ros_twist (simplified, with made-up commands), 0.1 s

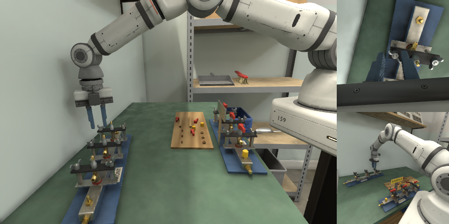R 739 -232 101, 0 0 -100, -99 -14 0, 27. Base. Camera 643 373 320, -23 -92 -31, -97 25 -3

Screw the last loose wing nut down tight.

twist: {linear: {x: 0.000, y: 0.000, z: 0.000}, angular: {x: 0.00, y: 0.00, z: 0.00}}
gripper: {position: 0.027}
cmd_vel: {linear: {x: 0.000, y: 0.000}, angular: {z: 0.00}}
